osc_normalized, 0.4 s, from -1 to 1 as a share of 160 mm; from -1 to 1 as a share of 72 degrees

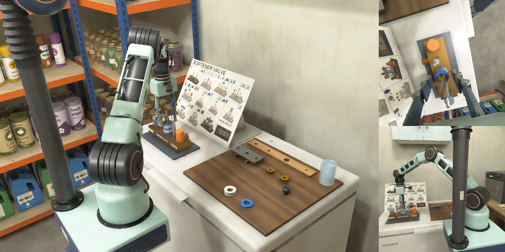R 447 447 117, 0 0 -100, -100 0 0, 57. Base. Camera -235 -722 784, 50 73 -46, 81 -59 -7

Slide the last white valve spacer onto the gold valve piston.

[0.000, -0.001, 0.064, 0.000, 0.000, 0.000, 0.18, 0.000, 0.000, 0.000]
